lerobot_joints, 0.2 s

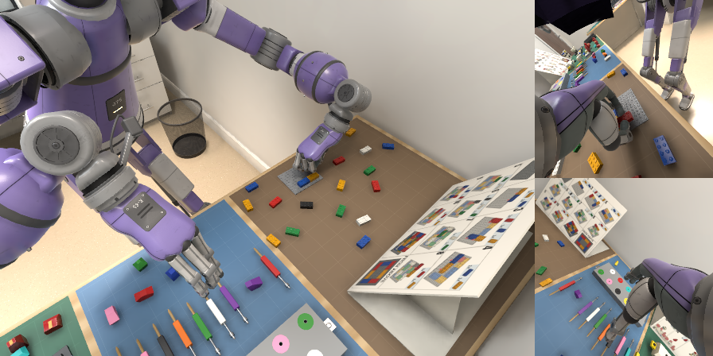R joints 69 62 -34 143 -129 97 -119, 419 -206 225, 0 0 -100, 100 0 0, 96, tips 15 -12 123, 21 106 124, 4 106 125, -13 107 122. L joints 57 45 -35 87 89 -92 -92, 424 229 17, 0 0 -100, 41 91 0, 4, tips 18 -32 107, 19 -59 108, 7 -45 63, -10 -43 56. Torso joints 404. Base. Camera 658 -331 655, -37 55 -75, 85 52 -4
{"right_j1.pos": 69.3, "right_j2.pos": 62.1, "right_j3.pos": -33.8, "right_j4.pos": 143.4, "right_j5.pos": -129.1, "right_j6.pos": 96.6, "right_j7.pos": -119.5, "right_grip.pos": 100, "right_thumb_x.pos": 14.9, "right_thumb_y.pos": -12.0, "right_thumb_z.pos": 123.1, "right_index_x.pos": 21.1, "right_index_y.pos": 105.6, "right_index_z.pos": 124.2, "right_middle_x.pos": 3.9, "right_middle_y.pos": 106.3, "right_middle_z.pos": 125.3, "right_ring_x.pos": -12.6, "right_ring_y.pos": 106.7, "right_ring_z.pos": 121.6, "left_j1.pos": 57.5, "left_j2.pos": 45.3, "left_j3.pos": -34.8, "left_j4.pos": 87.2, "left_j5.pos": 89.2, "left_j6.pos": -92.2, "left_j7.pos": -91.6, "left_grip.pos": 5, "left_thumb_x.pos": 18.2, "left_thumb_y.pos": -32.5, "left_thumb_z.pos": 106.6, "left_index_x.pos": 18.6, "left_index_y.pos": -58.8, "left_index_z.pos": 108.3, "left_middle_x.pos": 6.6, "left_middle_y.pos": -44.8, "left_middle_z.pos": 62.6, "left_ring_x.pos": -9.9, "left_ring_y.pos": -43.1, "left_ring_z.pos": 55.8, "t1.pos": 404.0, "forward.pos": 0.0, "left.pos": 0.0, "turn_left.pos": 0.0}

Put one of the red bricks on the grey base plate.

{"right_j1.pos": 69.3, "right_j2.pos": 62.1, "right_j3.pos": -33.8, "right_j4.pos": 143.3, "right_j5.pos": -129.1, "right_j6.pos": 96.6, "right_j7.pos": -119.5, "right_grip.pos": 100, "right_thumb_x.pos": 14.9, "right_thumb_y.pos": -12.0, "right_thumb_z.pos": 123.1, "right_index_x.pos": 21.1, "right_index_y.pos": 105.6, "right_index_z.pos": 124.3, "right_middle_x.pos": 3.9, "right_middle_y.pos": 106.3, "right_middle_z.pos": 125.3, "right_ring_x.pos": -12.6, "right_ring_y.pos": 106.7, "right_ring_z.pos": 121.6, "left_j1.pos": 57.5, "left_j2.pos": 44.7, "left_j3.pos": -35.2, "left_j4.pos": 86.1, "left_j5.pos": 88.7, "left_j6.pos": -92.2, "left_j7.pos": -92.7, "left_grip.pos": 0, "left_thumb_x.pos": 18.2, "left_thumb_y.pos": -39.3, "left_thumb_z.pos": 103.0, "left_index_x.pos": 19.6, "left_index_y.pos": -50.1, "left_index_z.pos": 103.8, "left_middle_x.pos": 6.6, "left_middle_y.pos": -45.1, "left_middle_z.pos": 63.3, "left_ring_x.pos": -9.8, "left_ring_y.pos": -42.3, "left_ring_z.pos": 56.5, "t1.pos": 404.0, "forward.pos": -0.2, "left.pos": 0.3, "turn_left.pos": 0.0}
